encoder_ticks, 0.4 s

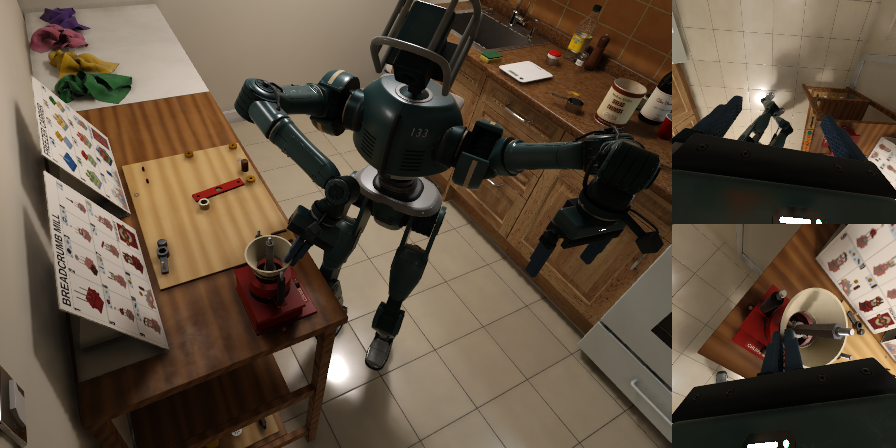R joints 113 13 -109 96 -98 88 59, 514 -66 197, 43 -31 -85, 26 -86 45, 4. L joints 150 49 -130 65 -62 114 -125, 438 432 433, 0 1 -100, 72 -69 0, 110. Torso joints 407. Base. Camera 1095 266 989, -66 -27 -71, -47 88 10
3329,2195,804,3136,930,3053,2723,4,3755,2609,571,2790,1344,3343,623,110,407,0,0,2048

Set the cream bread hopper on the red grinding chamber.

3321,2193,797,3140,920,3049,2732,0,3755,2610,571,2791,1344,3343,624,110,407,0,0,2048
